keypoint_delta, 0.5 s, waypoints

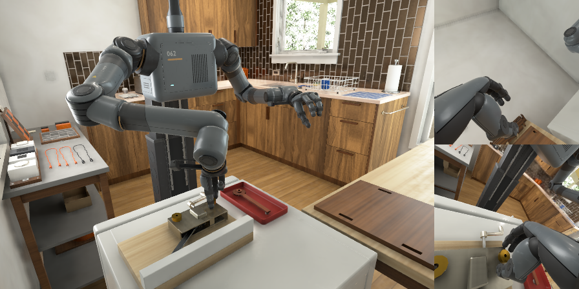R -33 400 662, 2 100 -1, 2 1 100, 36, tips 17 21 123, 26 73 125, 6 73 125, -13 40 66. L 312 228 874, 16 65 -74, -13 76 64, 48, tips 17 -15 124, 26 -79 125, 6 -79 125, -13 -40 66. Camera 482, -1 33 94, 100 4 0

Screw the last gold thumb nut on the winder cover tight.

R501502501533500511465501490t500500500i500500500m500500500r500500500 L500500501499499499499499499t500500500i500500500m500500500r500500500
